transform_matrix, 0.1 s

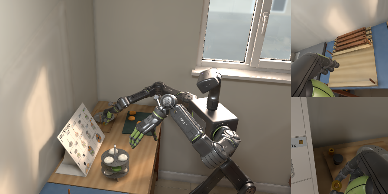R 545 -514 101, 39 16 -91, 38 -92 0, 6, tips 15 33 125, 16 63 126, 7 44 67, -10 42 60, -22 40 54. L 501 202 423, 0 0 -100, -100 0 0, 96, tips 15 12 123, 21 -106 124, 4 -106 125, -13 -107 122, -28 -104 102. Base. Camera 869 1217 1194, -30 -84 -45, -94 33 3
right matrix: 0.839 0.381 0.388 0.545 0.345 -0.925 0.162 -0.514 0.420 -0.002 -0.907 0.101; gripper: 0.006; thumb: 0.015 0.033 0.125; index: 0.016 0.063 0.126; middle: 0.007 0.044 0.067; ring: -0.010 0.042 0.060; little: -0.022 0.040 0.054
left matrix: 0.001 -1.000 -0.003 0.501 -1.000 -0.001 0.000 0.202 0.000 0.003 -1.000 0.423; gripper: 0.096; thumb: 0.015 0.012 0.123; index: 0.021 -0.106 0.124; middle: 0.004 -0.106 0.125; ring: -0.013 -0.107 0.122; little: -0.028 -0.104 0.102
base: 0.000 0.000 0.000

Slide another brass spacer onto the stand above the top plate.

right matrix: 0.765 0.540 0.352 0.545 0.489 -0.842 0.230 -0.458 0.420 -0.004 -0.908 0.129; gripper: 0.000; thumb: 0.016 0.038 0.123; index: 0.016 0.057 0.124; ring: -0.010 0.042 0.059; little: -0.021 0.040 0.054
left matrix: 0.001 -1.000 -0.002 0.502 -1.000 -0.001 0.000 0.202 0.000 0.002 -1.000 0.423
